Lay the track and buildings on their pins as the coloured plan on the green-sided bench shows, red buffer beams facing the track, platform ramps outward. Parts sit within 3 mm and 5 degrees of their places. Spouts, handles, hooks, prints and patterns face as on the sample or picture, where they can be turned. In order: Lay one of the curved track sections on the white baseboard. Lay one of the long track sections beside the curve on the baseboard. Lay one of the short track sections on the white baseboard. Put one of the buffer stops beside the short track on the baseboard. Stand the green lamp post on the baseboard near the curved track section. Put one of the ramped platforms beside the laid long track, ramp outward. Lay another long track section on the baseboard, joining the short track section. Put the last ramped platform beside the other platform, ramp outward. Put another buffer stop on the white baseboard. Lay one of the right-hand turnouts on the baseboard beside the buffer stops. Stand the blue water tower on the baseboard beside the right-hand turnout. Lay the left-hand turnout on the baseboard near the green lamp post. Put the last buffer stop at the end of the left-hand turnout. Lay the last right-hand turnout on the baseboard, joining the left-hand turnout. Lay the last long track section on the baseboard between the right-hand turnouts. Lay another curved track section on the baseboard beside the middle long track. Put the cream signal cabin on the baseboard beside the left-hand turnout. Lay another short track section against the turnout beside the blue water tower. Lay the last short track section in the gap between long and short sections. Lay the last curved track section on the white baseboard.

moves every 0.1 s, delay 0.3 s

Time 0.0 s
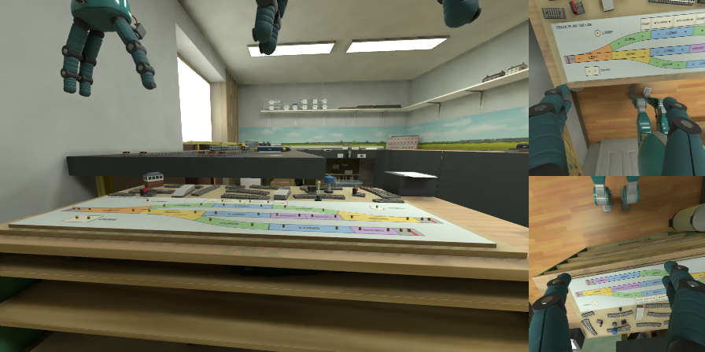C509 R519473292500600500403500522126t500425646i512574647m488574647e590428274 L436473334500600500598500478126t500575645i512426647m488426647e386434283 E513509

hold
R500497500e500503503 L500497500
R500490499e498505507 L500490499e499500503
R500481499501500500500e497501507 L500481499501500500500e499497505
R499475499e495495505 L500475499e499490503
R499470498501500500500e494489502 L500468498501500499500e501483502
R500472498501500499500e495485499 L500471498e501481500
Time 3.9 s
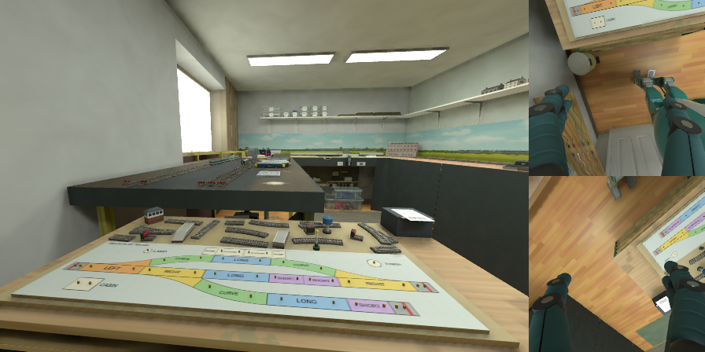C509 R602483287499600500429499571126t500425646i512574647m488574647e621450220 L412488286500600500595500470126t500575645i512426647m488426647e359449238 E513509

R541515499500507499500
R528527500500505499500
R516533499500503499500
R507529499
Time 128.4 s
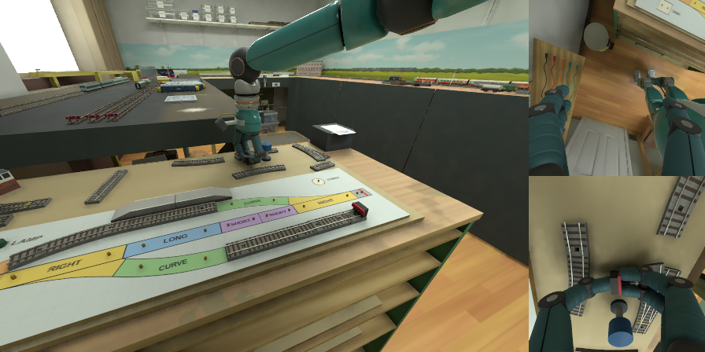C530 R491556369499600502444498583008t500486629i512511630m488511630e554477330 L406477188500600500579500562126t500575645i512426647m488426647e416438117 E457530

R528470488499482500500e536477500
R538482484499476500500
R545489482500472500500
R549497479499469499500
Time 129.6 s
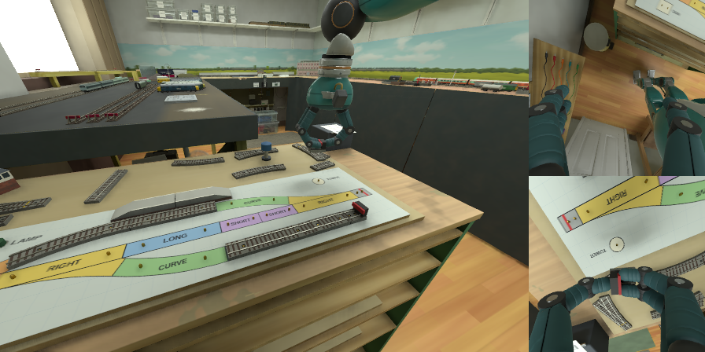C530 R535539350498600500400498502008t500486629i512511630m488511630e599454319 L406477188500600500579500562126t500575645i512426647m488426647e416438117 E457530

R512517495500492500500
R505512498500497499500
hold
R500501500500500500500
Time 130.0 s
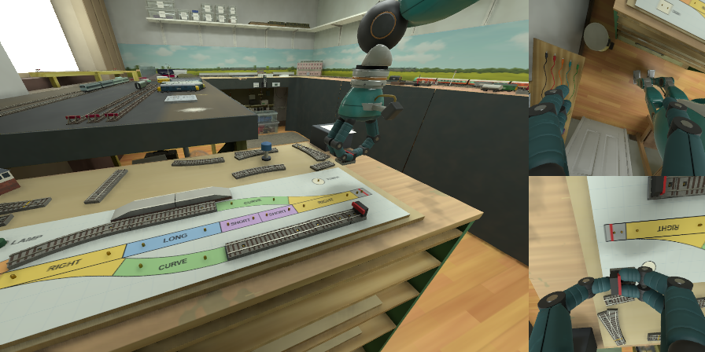C530 R550544344498600499405497470008t500486629i512511630m488511630e608449312 L406477188500600500579500562126t500575645i512426647m488426647e416438117 E457530

hold
hold
R501501496
R503502491
R507503483500500501500
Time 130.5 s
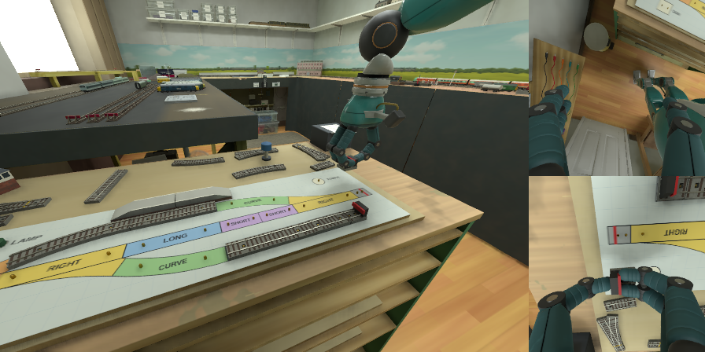C530 R551547343498600499406498467008t500486629i512511630m488511630e608449312 L406477188500600500579500562126t500575645i512426647m488426647e416438117 E457530

R509504477
R509506476500500501500
R507507480500500501500
R504508488
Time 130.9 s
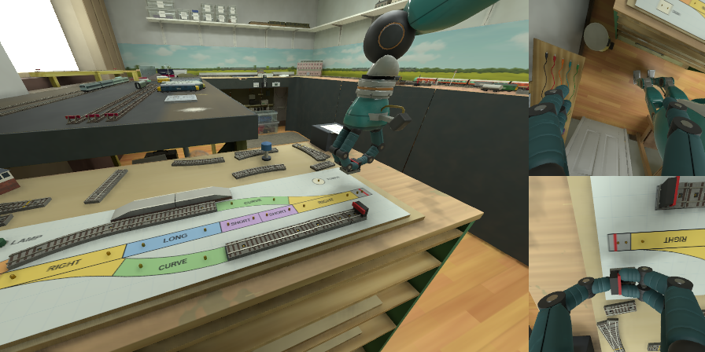C530 R552548339498600499406497467008t500486629i512511630m488511630e609448311 L406477188500600500579500562126t500575645i512426647m488426647e416438117 E457530

R502509494
R501510498
R500508500
R500507500
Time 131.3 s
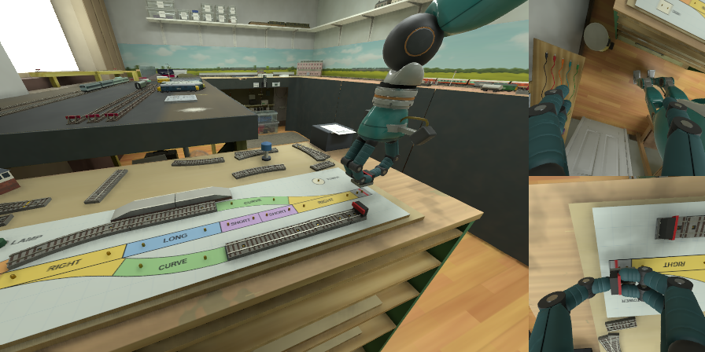C530 R555551331496600499406496467008t500486629i512511630m488511630e611446308 L406477188500600500579500562126t500575645i512426647m488426647e416438117 E457530

R500506500
R500505500
R500504500
hold
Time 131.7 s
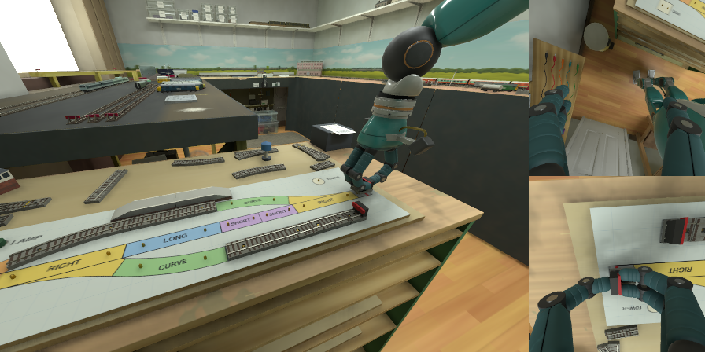C530 R556554330496600499406496467008t500486629i512511630m488511630e611448309 L406477188500600500579500562126t500575645i512426647m488426647e416438117 E457530

hold
Rt500504498i500496498m500497498
Rt500501500i500499500m500499500
Rt500499500i500501500m500501500
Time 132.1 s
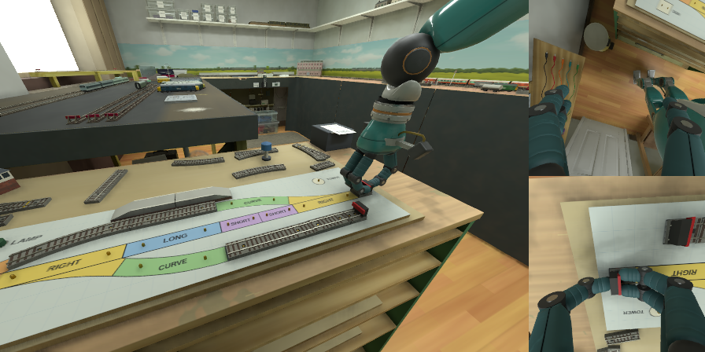C530 R556556330496600499406496467010t500485629i512511630m488511630e610448310 L406477188500600500579500562126t500575645i512426647m488426647e416438117 E457530

Rt500498500i500502500m500502500
Rt500497500i500504500m500504500
Rt500496500i500505500m500505500
Rt500488500i500513500m500512500
Rt500491500
Rm500509500
Rt500498501
hold
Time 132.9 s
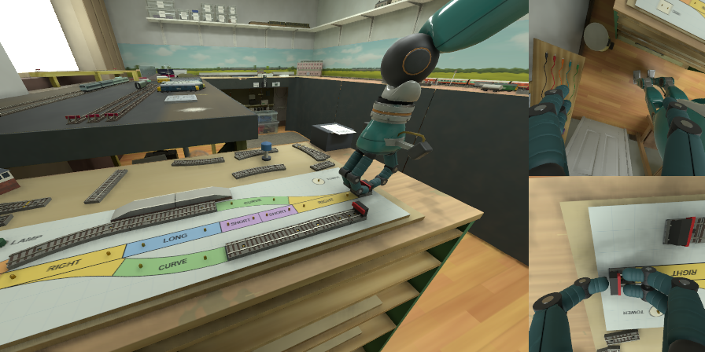C530 R556556330496600499406496467020t500480629i512516630m488517630e610449310 L406477188500600500579500562126t500575645i512426647m488426647e416438117 E457530

Ri500501501
R500499500
R500494501500501500500t500501500i500501501
R499487503500502500500
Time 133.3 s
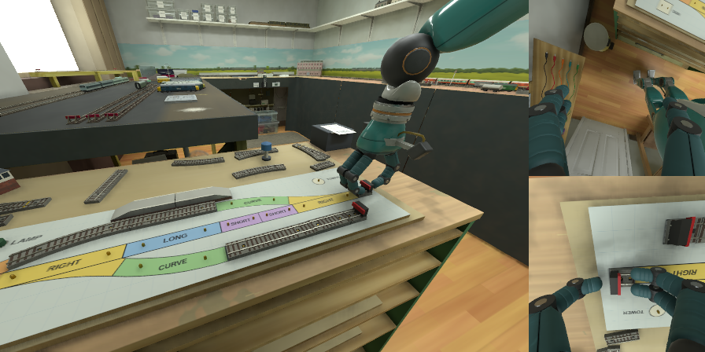C530 R556556330496600499406496467035t500473630i512525630m488525630e610449310 L406477188500600500579500562126t500575645i512426647m488426647e416438117 E457530

R497483511500506500500
R495484520500512500500
R492491532500520500500
R489497543500526500500
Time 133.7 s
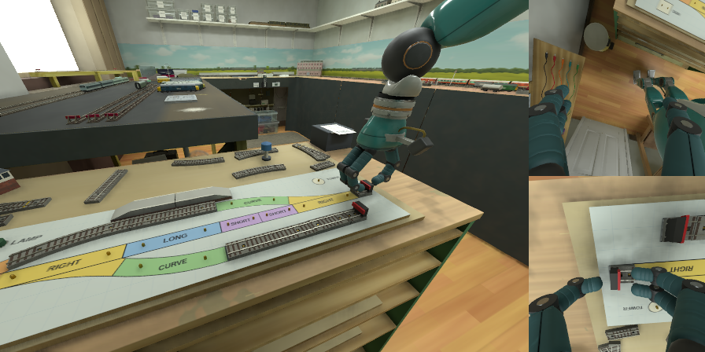C530 R555553331496600499405496469035t500473630i512526631m488526630e611447309 L406477188500600500579500562126t500575645i512426647m488426647e416438117 E457530

R487500549500529500500
R486500552500531500500e479517521
R486501552501532500500
R486500552501531499500
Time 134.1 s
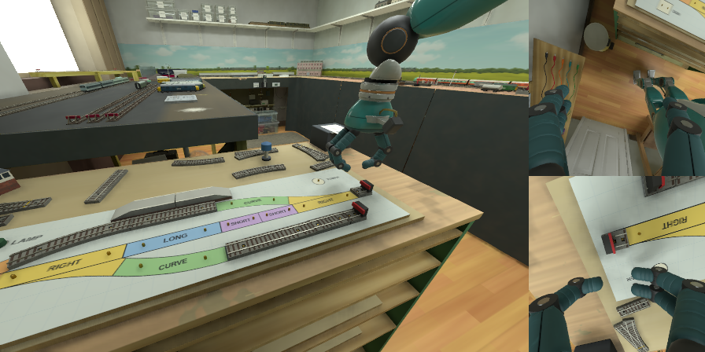C530 R553549341496600500401496490035t500474630i512526631m488526630e608450312 L406477188500600500579500562126t500575645i512426647m488426647e416438118 E457530

R487499553501531499500
R487500552501531500500
R488501547501528500500
R490501541501524500500
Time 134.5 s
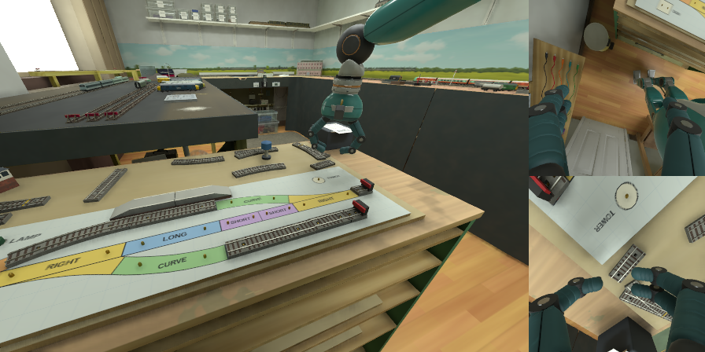C530 R546548367497600501409497541035t500474630i512526631m488526630e598457321 L406476188500600500579500562126t500575645i512426647m488426647e416438118 E457530

R493501529501517499500
R496500517501511499500
R499500508
hold
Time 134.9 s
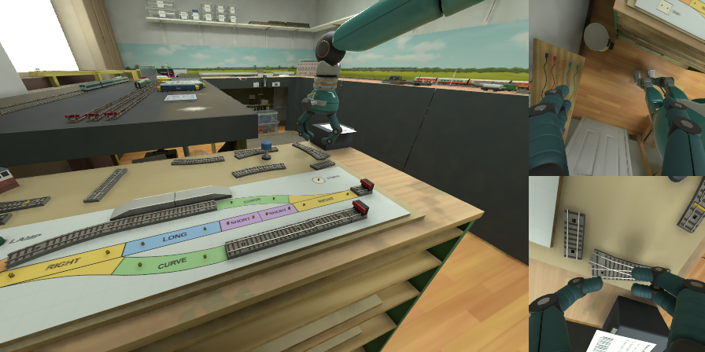C530 R541548387498600501433497574035t500474630i512526631m488526630e583467328 L406476188500600500579500562126t500575645i512426647m488426647e416438118 E457530

hold
R500500500500500500500
hold
hold
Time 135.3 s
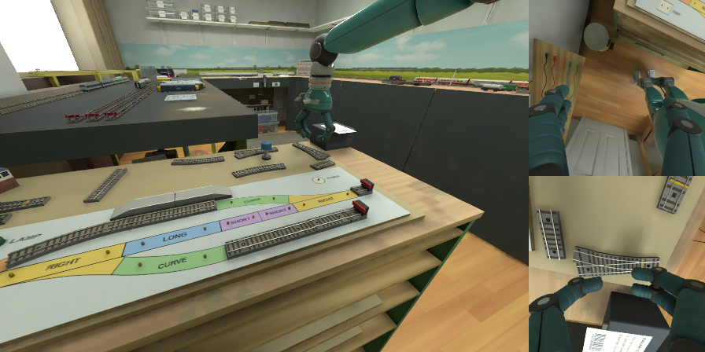C530 R539548391499600502441497581035t500474630i512526631m488526630e578469329 L406476188500600500579500562126t500575645i512426647m488426647e416438118 E457530

R499504500
R499510501
R498515501
R498517502e491508500
R499515501
R499511501
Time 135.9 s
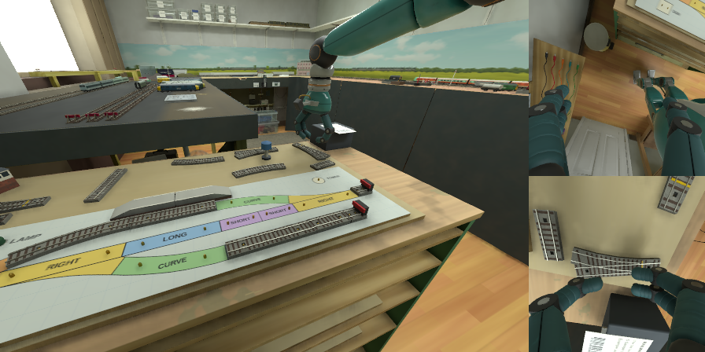C530 R539549392499600502441497581035t500474630i512526631m488526630e578470329 L406476188500600500579500562126t500575645i512426647m488426647e416438118 E457530

R500509499
R499504500
R498504498
R496503496t500499500
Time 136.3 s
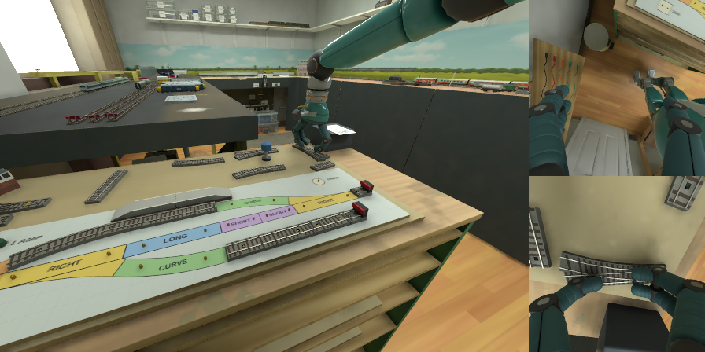C530 R539556392498600502441497581035t500474630i512526631m488526630e575474329 L406477188500600500579500562126t500575645i512426647m488426647e416438117 E457530

R492503493
R488503491
R486503490t500499501i500500501
R487503490m500500501
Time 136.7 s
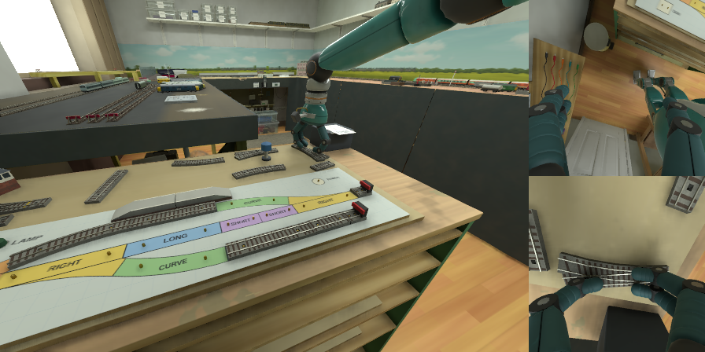C530 R538557392498600502441497581035t500474629i512526630m488526630e575474330 L406477188500600500579500562126t500575645i512426647m488426647e416438118 E457530

R490503492i500500501
R493502495t500499502
R496497497500499500500
R498490498500498500500
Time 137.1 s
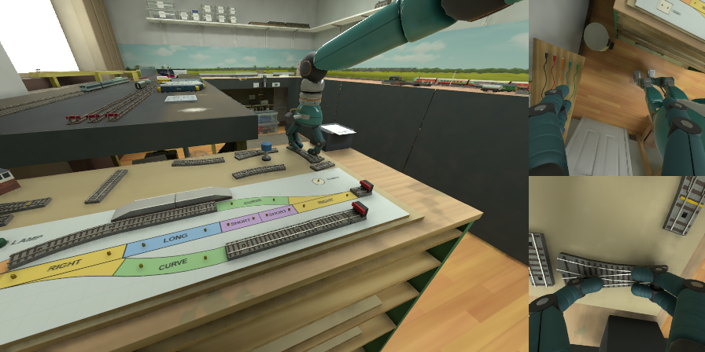C530 R533557388498600502441497581035t500474629i512525630m488525630e575474330 L406477188500600500579500562126t500575645i512426647m488426647e416438118 E457530

R499481500500494500500
R500477500500488500500t500500499
R500484499500479500500t500501499
R500493498499472500500
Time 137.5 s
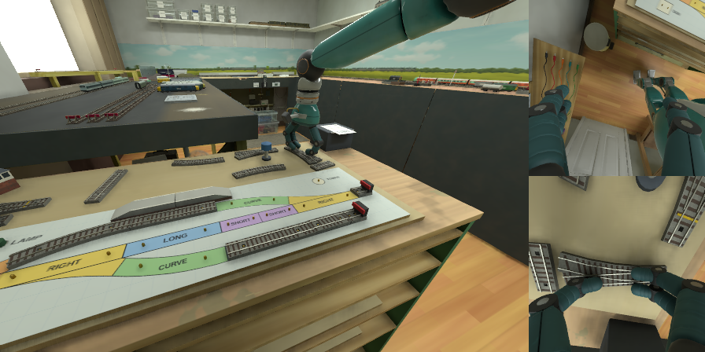C530 R531556386499600502440497580036t500473630i512525631m488526631e575472330 L406477188500600499579500562126t500575645i512426647m488426647e416438117 E457530

R500499498499467500500e500497500
R500500499499464500500
R500499498500462500500
R500501497499462500500
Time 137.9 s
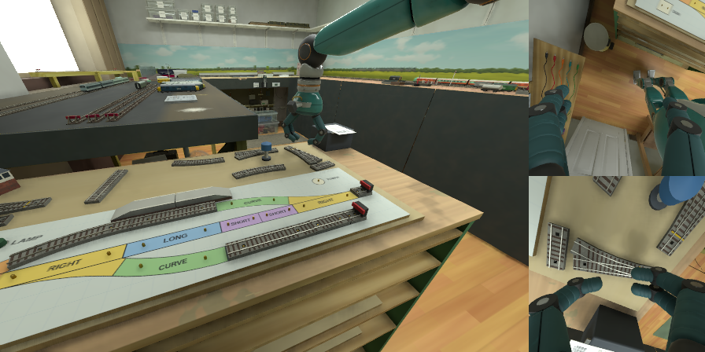C530 R531549386498600502423497564036t500473630i512526631m488526631e577469329 L406477188500600500579500562126t500575645i512426647m488426647e416438117 E457530

R500500498499462500500
R500500498500463500500
R500501498500466500500
R500501499500472500500
